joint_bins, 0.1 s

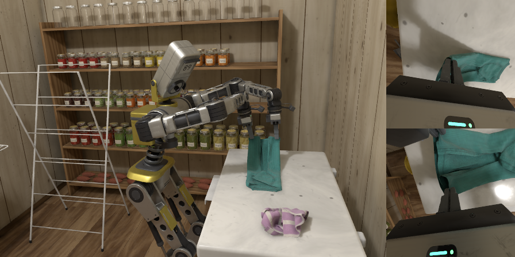R joints 104 -15 -93 72 -88 82 -103, 412 181 985, 24 10 -97, 19 -98 -6, 2. L joints 109 39 -106 83 -76 80 50, 534 201 986, 11 -9 -99, 14 -98 10, 4. Torso joints 368. Base. Camera 724 -1401 1535, -35 89 -30, 93 36 -4

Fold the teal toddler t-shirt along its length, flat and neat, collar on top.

129 126 132 125 129 126 129 11 132 131 129 128 128 132 126 12 128 128 128 128
